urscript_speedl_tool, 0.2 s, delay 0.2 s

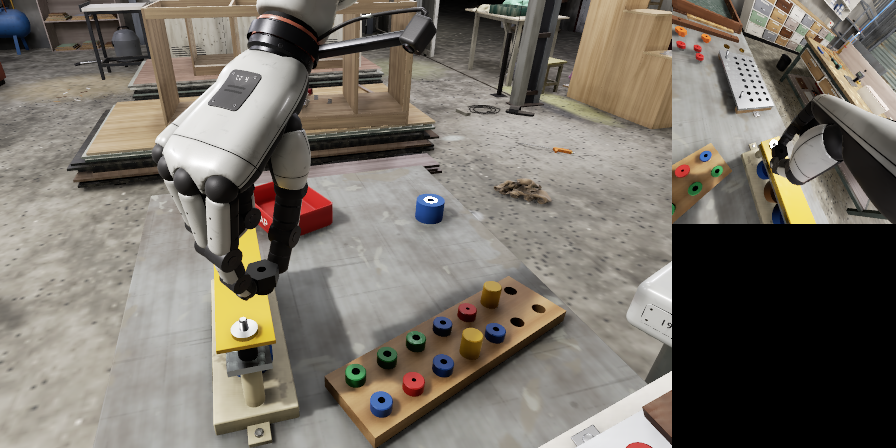R -77 258 344, -1 100 0, -57 0 -82, 13, tips 23 40 176, 23 85 178, 9 64 89, -14 60 80, -31 59 73. Base. Camera 1284, 0 52 86, 100 1 0

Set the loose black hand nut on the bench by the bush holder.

speedl(in_tool([-0.020, -0.114, 0.054, -0.02, 0.02, 0.46]), a=5)
rq_move(255)
set_thumb([0.000, 0.000, 0.000])
set_index([0.000, 0.000, 0.000])
set_middle([0.000, 0.000, 0.000])
set_ring([0.000, 0.000, 0.000])
set_little([0.000, 0.000, 0.000])
set_base([0.000, 0.000, 0.00])
